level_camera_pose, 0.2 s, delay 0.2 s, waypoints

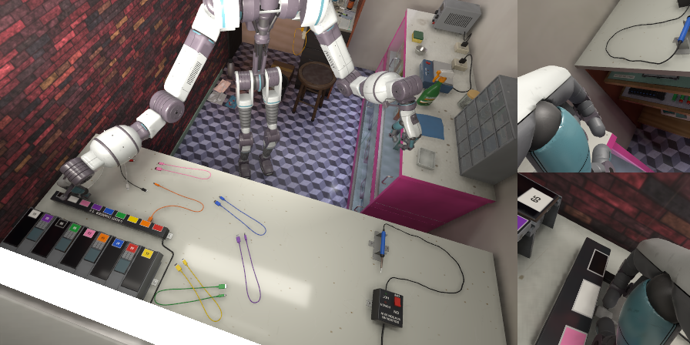R -746 1083 491, 3 100 -7, -92 5 38, 5, tips 24 41 134, 26 77 136, 9 56 79. L 669 901 690, 1 100 0, -54 1 84, 2, tips 24 -42 133, 27 -75 135, 9 -54 93. Base. Camera 1102, 4 86 50, 100 -5 0
R314771373503600493408505538005t500500500i500500500m500500500 L667725422501600500446501584002t500500500i500500500m500500500 B500500500

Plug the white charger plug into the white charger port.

R314772376496599490408500540006t500499500m500499512 L667725423501600500446500584003i500501500m500500501
